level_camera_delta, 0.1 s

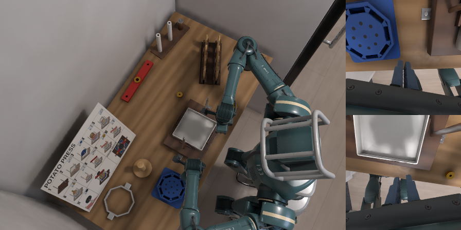R 176 1490 474, 0 100 0, 14 0 99, 14. L 46 1531 259, 1 100 0, 72 0 69, 5. Base. Camera 1607, -3 94 34, 100 3 0

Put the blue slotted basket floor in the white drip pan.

R474508449499489500492 L442504478499458501503 B500500500
